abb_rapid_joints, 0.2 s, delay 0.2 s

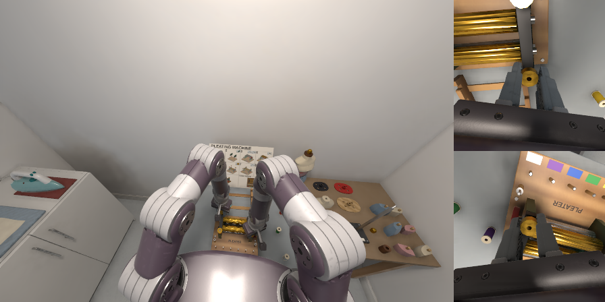R joints -23 27 51 107 1 -5 -5, 290 -89 111, 1 0 -100, -46 89 0, 23. L joints -20 42 31 98 0 10 5, 382 71 110, -2 1 -100, 26 97 0, 25. Torso joints 841. Base. Camera 24 9 921, 72 7 -69, 10 -100 0
T_ROB_R: MoveAbsJ [-23.5,26.7,50.7,107.1,0.8,-5.1,-4.6], vmax, fine, tool0;
T_ROB_R: g_MoveTo 23.4;
T_ROB_L: MoveAbsJ [-20.2,41.9,31.2,97.6,-0.2,10.1,5.2], vmax, fine, tool0;
T_ROB_L: g_MoveTo 24.6;
Set_torso [841.1];
Set_base [0.0,0.0,0.0];

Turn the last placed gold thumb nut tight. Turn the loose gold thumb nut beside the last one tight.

T_ROB_R: MoveAbsJ [-23.4,26.6,50.9,106.9,-1.6,-4.8,53.8], vmax, fine, tool0;
T_ROB_R: g_MoveTo 18.1;
T_ROB_L: MoveAbsJ [-20.3,42.1,31.0,97.7,0.4,9.3,-51.6], vmax, fine, tool0;
T_ROB_L: g_MoveTo 18.2;
